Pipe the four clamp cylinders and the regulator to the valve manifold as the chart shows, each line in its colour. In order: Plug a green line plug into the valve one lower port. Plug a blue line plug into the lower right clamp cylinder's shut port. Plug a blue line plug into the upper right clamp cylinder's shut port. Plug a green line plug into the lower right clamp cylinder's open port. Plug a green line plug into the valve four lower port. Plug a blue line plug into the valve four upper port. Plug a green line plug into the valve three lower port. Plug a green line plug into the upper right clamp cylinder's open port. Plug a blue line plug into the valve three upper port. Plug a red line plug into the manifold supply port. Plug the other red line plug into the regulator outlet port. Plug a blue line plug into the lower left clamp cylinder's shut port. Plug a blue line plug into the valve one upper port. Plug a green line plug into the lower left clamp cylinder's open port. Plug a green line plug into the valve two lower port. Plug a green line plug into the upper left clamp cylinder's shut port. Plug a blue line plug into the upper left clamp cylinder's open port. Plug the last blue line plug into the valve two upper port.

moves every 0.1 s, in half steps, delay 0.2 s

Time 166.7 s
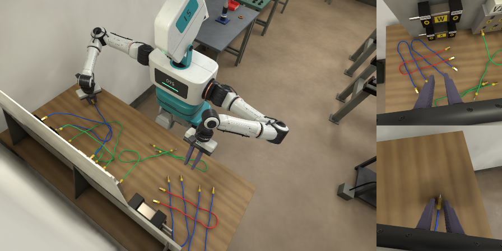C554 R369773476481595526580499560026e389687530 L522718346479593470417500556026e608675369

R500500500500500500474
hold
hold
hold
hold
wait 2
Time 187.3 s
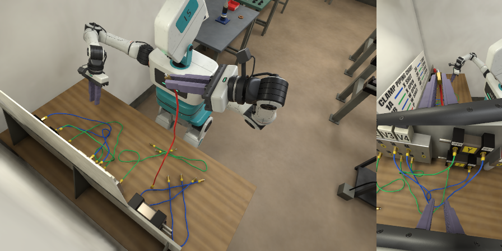C554 R397717430479593471417499556026e385674518 L496602358413531539541500591015e578645366

hold
hold
hold
hold
hold
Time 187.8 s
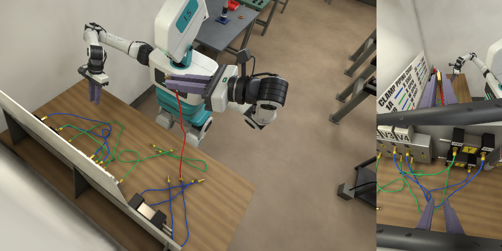C554 R397717430479593471417499556026e385674518 L497602358413531539541500591015e578645366

hold
hold
hold
hold
hold
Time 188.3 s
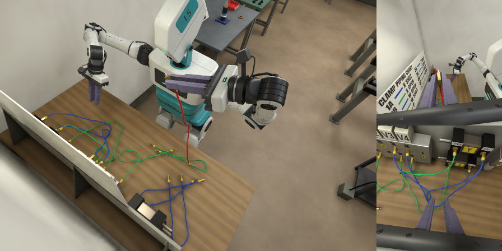C554 R397717430479593471417499556026e385674518 L497602359413531539541500591015e578645366

hold
hold
hold
hold
hold
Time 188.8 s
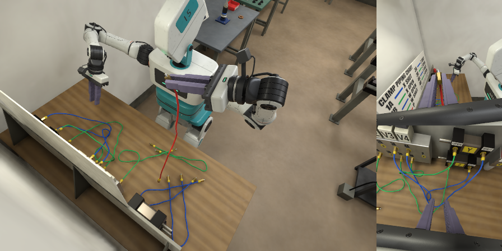C554 R397717430479593471417499556026e385674518 L496602359413531539541500591015e578645366

hold
hold
hold
hold
hold
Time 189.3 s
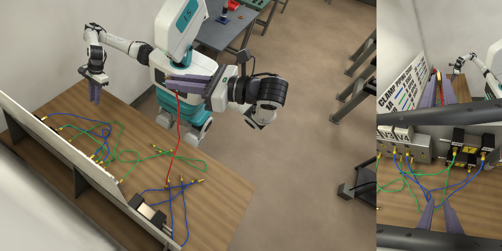C554 R397717430479593471417499556026e385674518 L497602358413531539541500591015e578645366

hold
hold
hold
hold
hold
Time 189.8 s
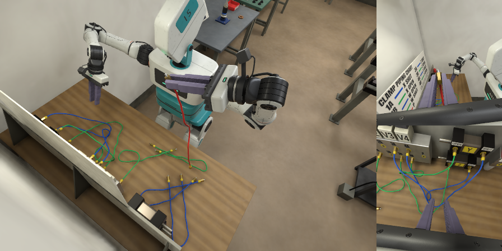C554 R397717430479593471417499556026e385674518 L497602358413531539541500591015e578645366

hold
hold
hold
hold
hold
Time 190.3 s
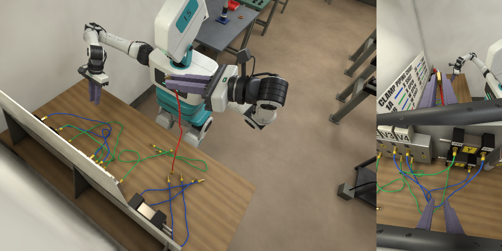C554 R397717430479593471417499556026e385674518 L497602359413531539541500591015e578645366

hold
hold
hold
hold
hold
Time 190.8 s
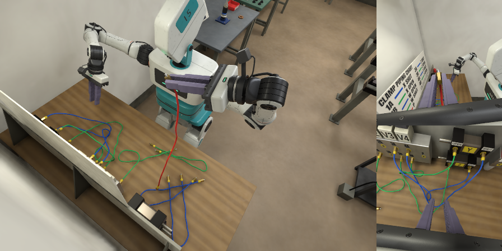C554 R397717430479593471417499556026e385674518 L496602358413531539541500591015e578645366

hold
hold
hold
hold
hold
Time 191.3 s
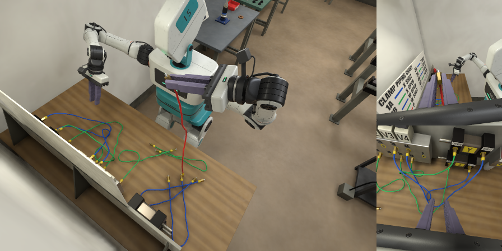C554 R397717430479593471417499556026e385674518 L497602358413531539541500591015e578645366

hold
hold
hold
hold
hold
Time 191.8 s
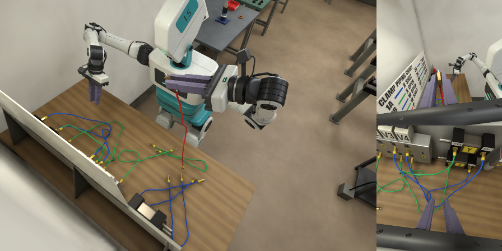C554 R397717430479593471417499556026e385674518 L497602359413531539541500591015e578645366

L495500507
L488500517
L481500528498502500500e506496505
L475500539498504498500
L466500554
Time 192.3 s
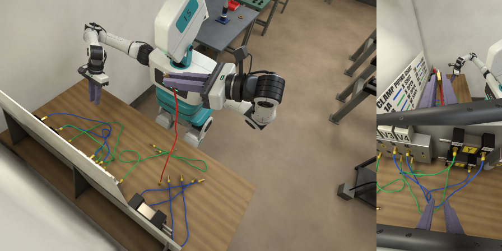C554 R397717430479593471417499556026e385674518 L495603361413531539541500591015e578645366

L456500565500504498500
L454500571500506500500
L451500575500506500500
L449502575498506498500
L449502573498506498500
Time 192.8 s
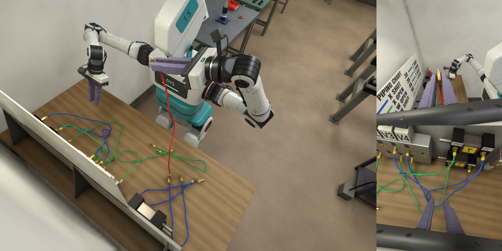C554 R397717430479593471417499556026e385674518 L484603378415533542545500589015e577644367

L448504571498508498500e477480509
L448508571498508496500
L448508571498510496500
L446510568498510498500
L446512566498510496500
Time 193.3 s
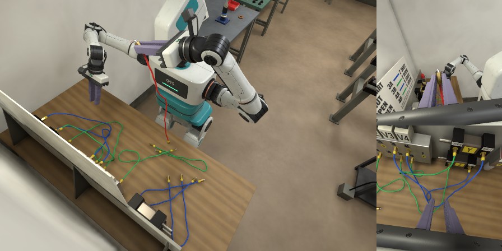C554 R397717430479593471417499556026e385674518 L468604400421537548552500586015e568638369

L448514565496510496500
L451516561496510496500
L455518555496510496500
L460520548496508496500
L465522544496508496500
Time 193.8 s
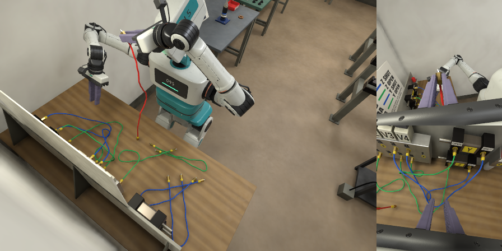C554 R397717430479593471417499556026e385674518 L453609417427542554560500580015e555634372

L470528537496508496500e475494511
L477534530496506496500
L483540522494502495500
L490546515494500495500
L495550506495500493500
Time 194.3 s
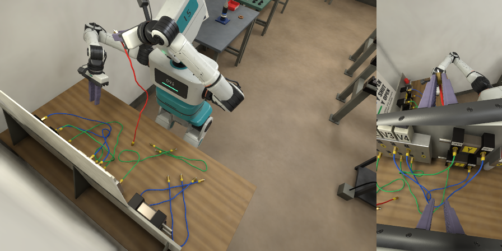C554 R397717430479593471417499556026e385674518 L446617427433548557564500577015e548632375

L500550500495498493500
L502546498497498494500
L504538496496498496500
L502526496
L502516498498500498500
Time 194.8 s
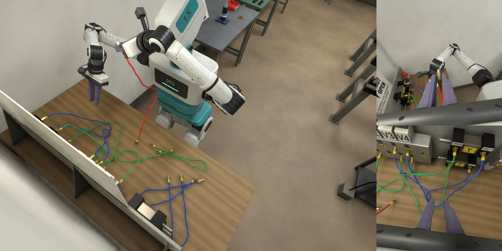C554 R397717430479593471417499556026e385674518 L445630427434553554563500578015e550635372

hold
L500502500
hold
hold
hold
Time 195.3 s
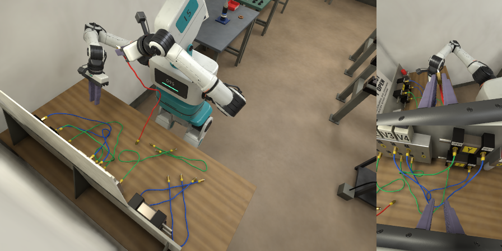C554 R397717430479593471417499556026e385674518 L446632427435554553563500578015e550635371

hold
hold
hold
hold
hold
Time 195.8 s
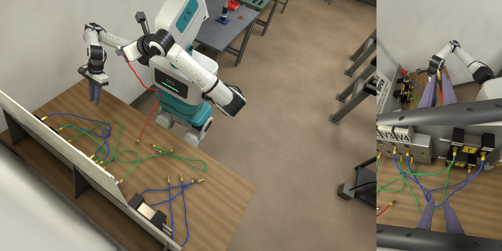C554 R397717430479593471417499556026e385674518 L446632427435554553563500578015e550635371

L502502500
L509508493498500498500
L518518480498498498500
L532536463498496498500
L546550451496496496500
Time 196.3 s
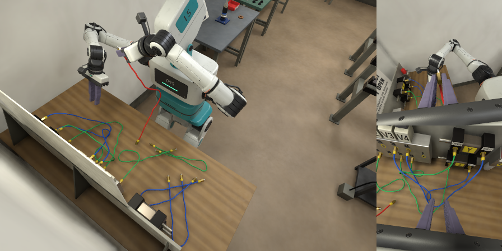C554 R397717430479593471417499556026e385674518 L447634425435555552563500578015e552636370

L555558444495496493500e561530477
L557560444495498491500e563532481
L556562446495498491500
L554566446495498491500
L553570446495498491500
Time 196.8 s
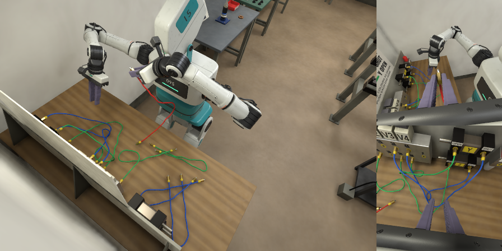C554 R397717430479593471417499556026e385674518 L460648412436559548560500580015e566643365

L550572447493500491500
L550574451493500491500
L548574451493500491500e551538498
L548576453493500491500e548536501
L545578457495502491500e540538501
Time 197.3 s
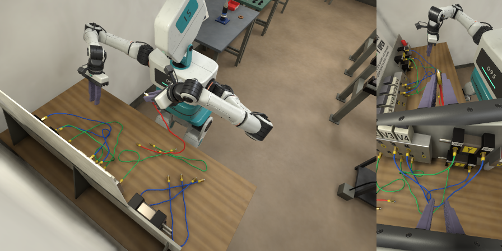C554 R397717430479593471417499556026e386674518 L475668398439566544559500581015e581656361

L540584464493504489500e530536499
L533590472491506487500e522532499
L527594479491508489500e516526500
L524598485491510489500
L519596492489510489500
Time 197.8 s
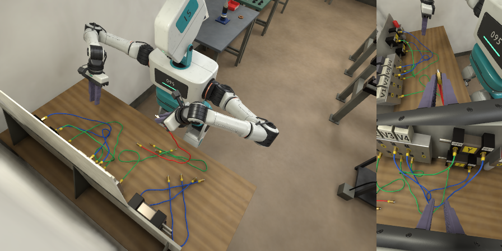C554 R397717430479593471417499556026e386674518 L485691388447574542562500579015e591666361

L512594499489510489500
L500590516489512489500
L488588531491514491500e464504484
L479584540491514491500e452498480
L475582545491514491500e440502477
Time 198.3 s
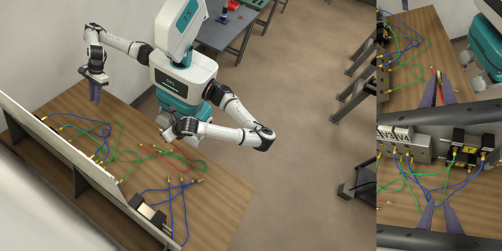C554 R397717430479593471417499556026e385674518 L488718389460583540570500571015e591672359

L470580549491514493500e432502478
L468578549491514495500e419502483
L462570552491514495500
L455562555493512495500
L449558557493512495500
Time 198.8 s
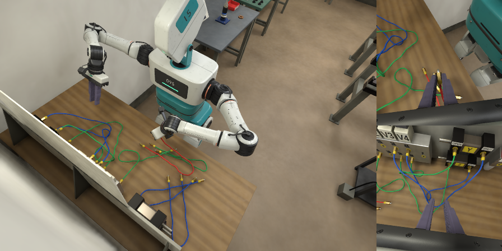C554 R397717430479593471417499556026e385674518 L480740402472589537579500561015e573673353

L447556558493512495500
L447554560490512497500
L445552558490512497500e388506526
L444550554492512497500e393510534
L444548548494510497500
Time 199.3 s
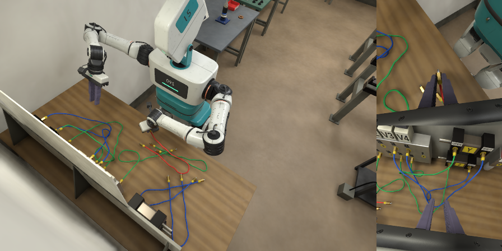C554 R397717430479593471417499556026e385674518 L465758419482593532587499549015e535675355

L457542537494506499500
L473536523496504500500
L487532511
L496528504
L498520500
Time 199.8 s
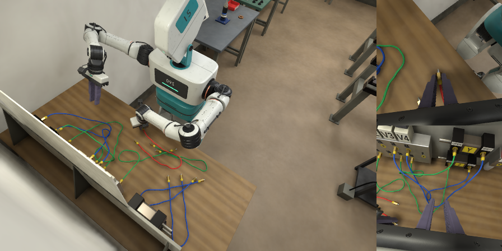C554 R397717430479593471417499556026e385674518 L455770428487595529590499544015e518681363

L500514498500500500511
hold
hold
hold
L500500500
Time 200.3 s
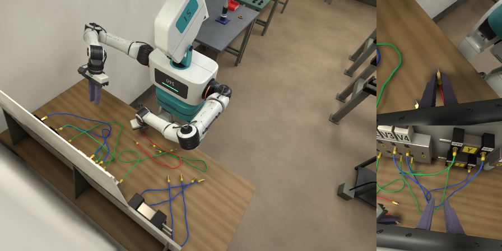C554 R397717430479593471417499556026e385674518 L455773428486595529590499544015e517683363

hold
L500498500
L500492500
L500482498
L505468493
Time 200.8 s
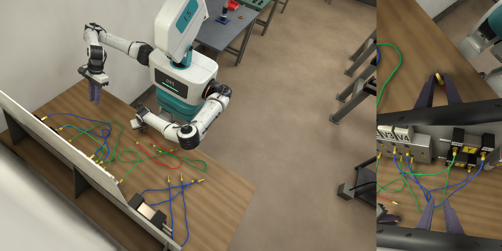C554 R397717430479593471417499556026e385674518 L455772428486595529590499544026e518683363

L512458481500498500500
L522452462500488500500
L537450444500476500500
L548450431500460500500
L557454426502448500500e608452474
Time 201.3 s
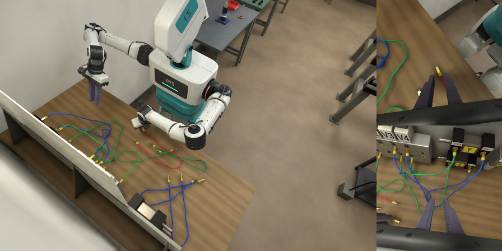C554 R397717430479593471417499556026e385674518 L459762422484595528587500550026e524677360

L561456422502440500500
L563456423500438500500
L563454423500438500500
L564456419500436498500
L566456419500436498500
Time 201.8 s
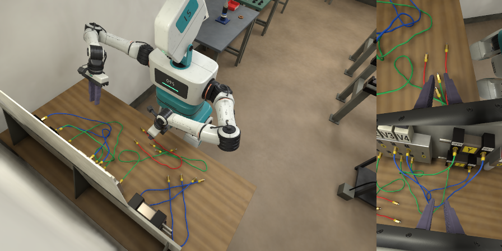C554 R397717430479593471417499556026e386674518 L475749401470594517550500587026e554666354

L566456419500438500500e610488527
L568456417500438500500
L568456417498436498500
L568454417498436498500
L570454417500436498500
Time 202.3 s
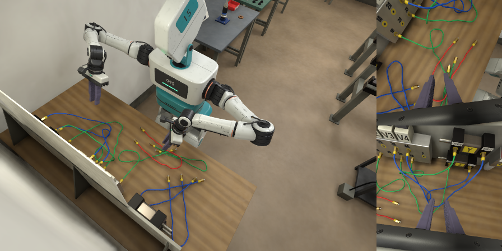C554 R397717430479593471417499556026e385674518 L495735377465593495485499599026e591664362

L572456418500436498500
L570456417498438498500e545512527
L567456421498440498500e534506524
L565458427498444498500e524504519
L551468443498456498500
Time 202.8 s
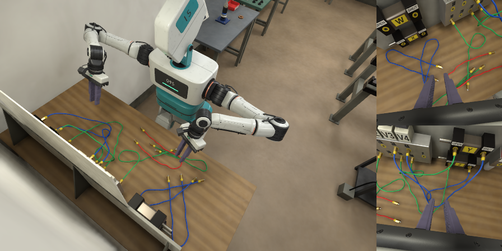C554 R397717430479593471417499556026e385674518 L514723355473593477433499574026e607669370

L532480463498472498500
L514490481498486498500
hold
L500500498
hold
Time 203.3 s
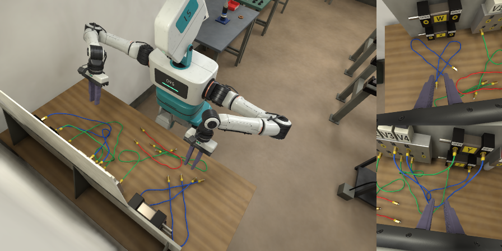C554 R397717430479593471417499556026e385674518 L522718347479593471417499556026e609669372

hold
R504502496500492500500
R509506495500482500500
R517510490500468500500
R524514487500454500500
R530518481500442498500
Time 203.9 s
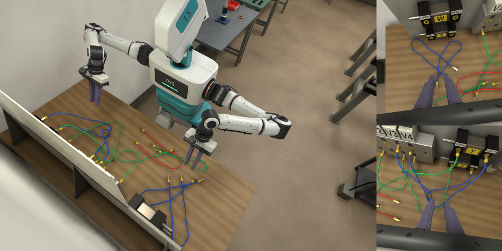C554 R399718429482593469412499548026e386675518 L522718346480593471417500556026e609669372

R535518480500434498500
R538520480500430500500
R538520482500428500500e497500492
R538520482500428500500e496494483
R536520482500430500500
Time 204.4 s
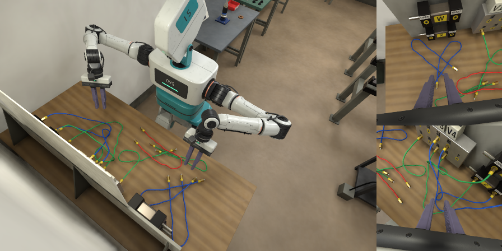C554 R408723424503594465401499490026e385677517 L522718347480593471417500556026e609669372

R538522484500430500500
R536522486500428500500
R536520486500428500500
R536520486500430500500
R534522488500430500500
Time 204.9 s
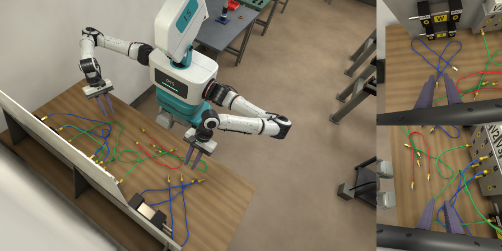C554 R417729420522594474425499434026e383677510 L522718347480593471417500556026e609669372

R534522488500428500500e497494435
R532520488500428502500
R532520488500430502500
R531522489500430500500
R529522489500430500500
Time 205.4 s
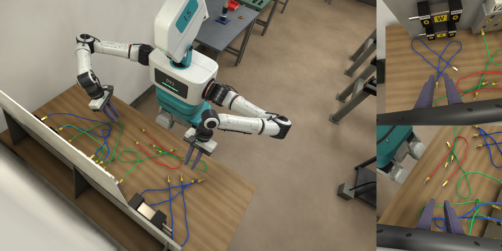C554 R427734417533594494483500401026e382676492 L522718346480593471417500556026e609669372

R528520487498430500500
R528520487498430502500e521500426
R528522487500430502500
R526520487500430500500
R524520487498430500500
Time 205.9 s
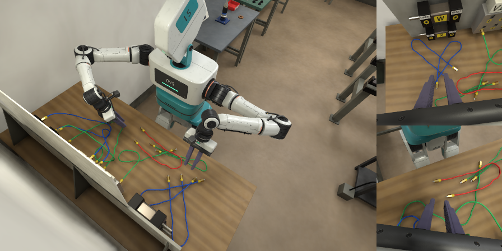C554 R436741413528594518555500416026e387679467 L522718347480593471417500556026e609669372

R524520485498430500500
R524522483498430502500
R524522483498428502500e539504440
R524520483498428500500e538500448
R524520483498430500500e540504450
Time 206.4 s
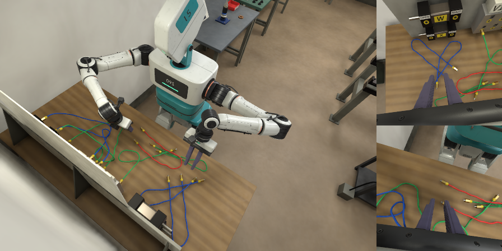C554 R443747409510594531595500469026e397681450 L522718346480593471417500556026e609669372

R524522483500430500500e539502456
R525522479500430500500e539502460
R523522478498432500500
R522524480498438500500
R518526484498450500500
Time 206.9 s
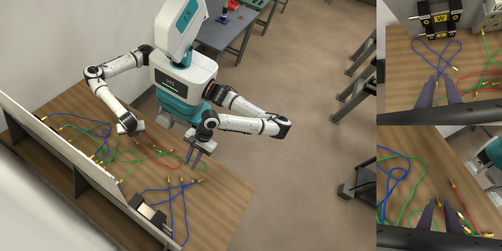C554 R449752404491594532595499530026e406682439 L522718347480593471417500556026e609669372

R514526487498462500500
R507522493498478500500
R502516496500490500500
hold
R500502500
